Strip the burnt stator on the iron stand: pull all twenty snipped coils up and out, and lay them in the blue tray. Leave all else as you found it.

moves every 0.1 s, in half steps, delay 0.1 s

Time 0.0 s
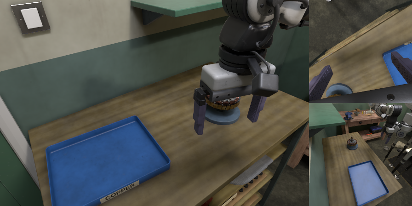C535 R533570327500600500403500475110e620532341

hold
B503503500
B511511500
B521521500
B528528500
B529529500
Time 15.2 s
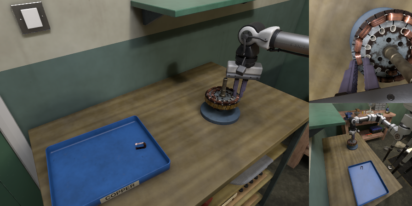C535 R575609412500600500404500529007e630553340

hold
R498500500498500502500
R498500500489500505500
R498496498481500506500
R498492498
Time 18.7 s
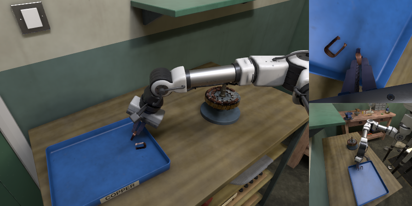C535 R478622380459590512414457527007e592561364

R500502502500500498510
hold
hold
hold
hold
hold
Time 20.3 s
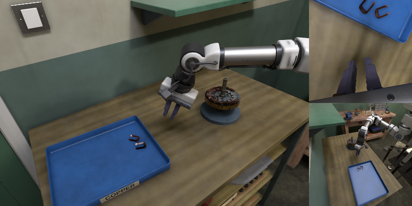C535 R510610386474596512414471542017e612549353

R604482523490518483500
R604480523490518483500
R606480523488520483500
R606482523488520483500
R604482523490518485500
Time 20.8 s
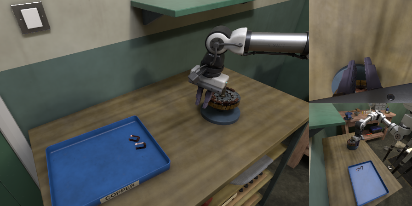C535 R542604394492600505421491561017e624542342

R602480524493514489500
R598484528495508495500
R592492539
R574510541498500498500
R546530532
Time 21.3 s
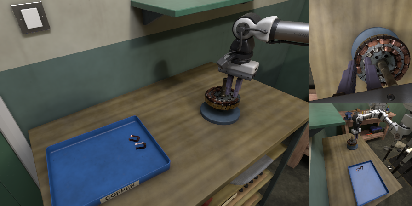C535 R569600402499600500427499568017e631543335

R521538520
R507534509
R500526502
R500518500
R500510500
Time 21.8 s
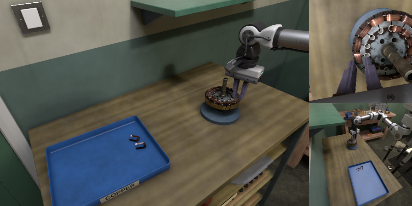C535 R573608406499600499426500568017e631547336

hold
hold
hold
R500500500500500500483
hold
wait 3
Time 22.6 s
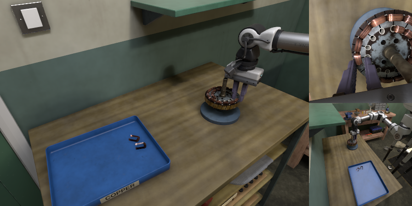C535 R573609406500600500426500568007e632547336

R498500500
R498500500497500504500
R498498500488500514500
R498492500488500514500
R500484500495500505500
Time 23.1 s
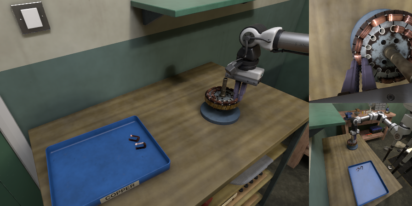C535 R573609406494600495426500568007e632549337

R498466500503500496500
R500436498507500493500
R487428492507500493500
R463444478507500493500e485454494
R439468465e482462500
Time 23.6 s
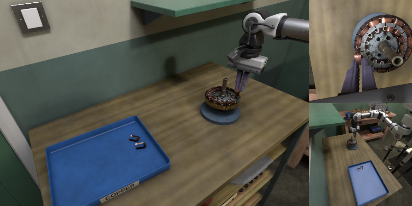C535 R571596405498600499426499568007e629540335

R422488455502500498500e481482510
R413502450e481514527
R411510449e478522533
R411514451
R413520450
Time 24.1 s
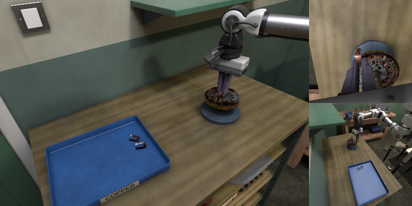C535 R549594392500600500426500568007e623540342

R413524450
R413526450
R413526450502500502500
R411526453507500507500
R410526455512500513500
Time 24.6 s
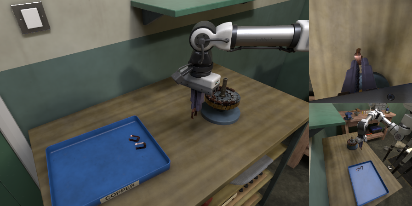C535 R524601378499600502426498568007e611539351

R410526457514500518500
R410526457519500522500
R410526457519502522500
R416536460519500522500
R428552469521500522500
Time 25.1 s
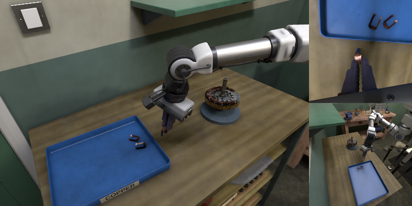C535 R500609366482597517429475566007e600541357

R449558480519500520500
R475556491514500514500
R492544499509500509500
R498526500
R500510500
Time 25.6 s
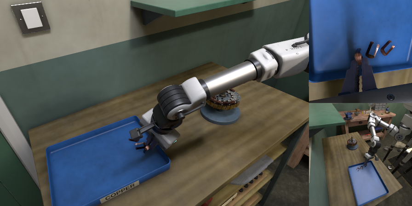C535 R490622362469591529433458561007e596547361

hold
hold
R500506502498500500510
hold
R500506500500500498500
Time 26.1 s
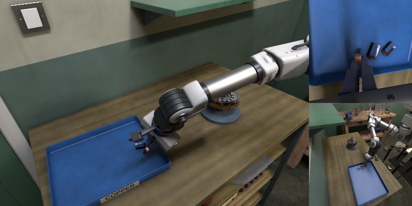C535 R490622362468590529434457561007e596547360

hold
hold
hold
R508486499
R520468498
